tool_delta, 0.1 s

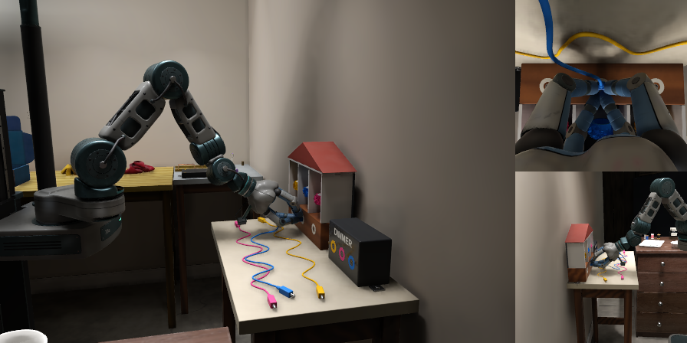R 113 312 1072, 83 53 16, 23 -60 77, 4, tips 0 -17 155, 18 0 154, 0 6 157, -10 0 157. Base. Camera 371, 0 17 99, 100 0 0

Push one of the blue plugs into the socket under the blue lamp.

R496505507498498500496t500512494i483500490m500480486r520500486 B500500500
